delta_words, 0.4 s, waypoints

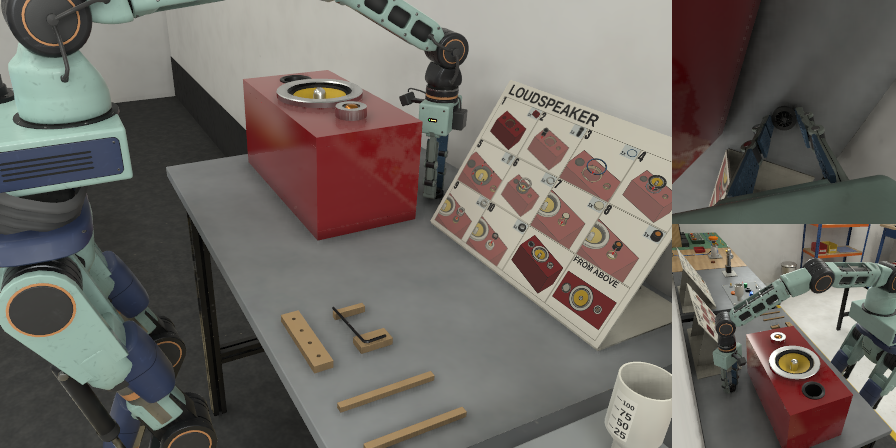R 209 521 1164, 0 100 0, 44 0 90, 41. Base. Camera 549, 0 47 88, 100 0 0

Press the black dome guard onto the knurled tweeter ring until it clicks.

R up 23 tipaway 0 close 10 B500500500
